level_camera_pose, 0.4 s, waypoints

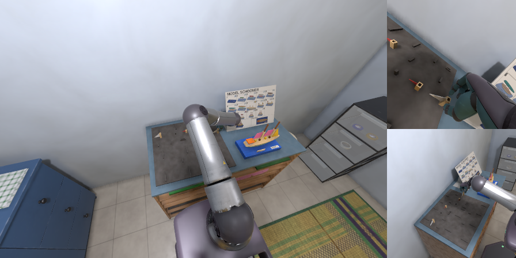R 190 751 684, -2 100 4, -26 -4 96, 12, tips 15 27 124, 15 66 125, 7 43 74, -10 40 66, -22 39 60. Base. Head -16 47. Camera 812, 0 74 67, 100 0 0
R548688421498600504474496596012t500500500i500500500m500500500r500500500l500500500 B500500500 E500500

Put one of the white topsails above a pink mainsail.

R548690421498600505474495596012r500500499
